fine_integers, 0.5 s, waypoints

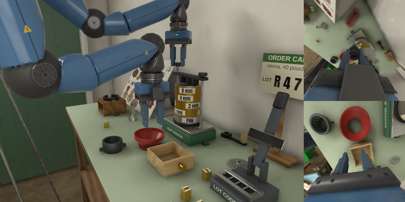R 438 -86 122, 0 -1 -100, 100 -10 0, 38. L 641 79 275, -1 1 -100, 64 -77 -1, 29. Base. Camera 147 -641 361, 45 85 -27, 88 -47 -2
43799,-8552,12243,23203,21091,-70,3833,64146,7940,27451,-29487,-10624,67,2872,0,0,0

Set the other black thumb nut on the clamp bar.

43812,-8546,12260,23202,21091,-72,3833,64070,7906,27070,-29491,-10622,85,20,5,-16,-1
